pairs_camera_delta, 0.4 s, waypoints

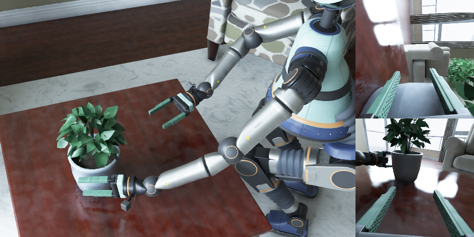R -72 0 1810, -80 49 -35, -60 -57 56, 80. L -310 226 1578, -100 2 9, -7 -69 -72, 62. Camera 1753, 6 -73 -68

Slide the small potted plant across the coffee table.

R: position x=+0 y=+0 z=+0 rotation rx=+0.0 ry=+0.1 rz=-0.2 | L: position x=+15 y=-18 z=+21 rotation rx=+0.1 ry=-0.4 rz=-0.5
